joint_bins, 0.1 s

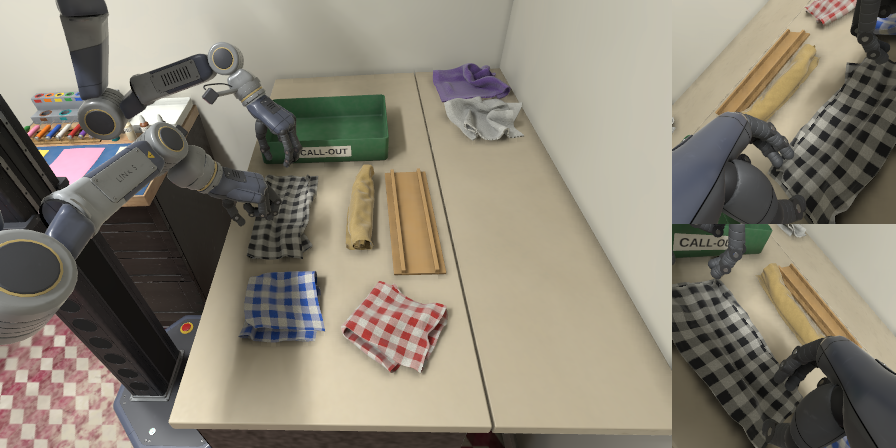R joints 43 53 -121 110 9 -62 71, 376 -31 85, -1 3 -100, 92 39 1, 38, tips 15 20 124, 24 74 125, 7 74 126, -10 40 66, -21 39 60. L joints 34 -8 -23 110 22 -74 -35, 399 168 85, -4 -7 -100, -91 41 1, 38, tips 15 -20 124, 24 -74 125, 6 -73 125, -10 -40 66, -22 -39 60. Torso joints 807. Base. Camera 602 -631 641, -8 71 -70, 100 4 -7

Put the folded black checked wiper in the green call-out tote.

127 135 127 128 134 137 119 101 128 128 128 128 128 128 128 128 128 128 128 128 128 128 128 128 136 129 122 137 121 118 102 128 128 128 128 128 128 128 128 128 128 128 128 128 128 128 128 128 128 128
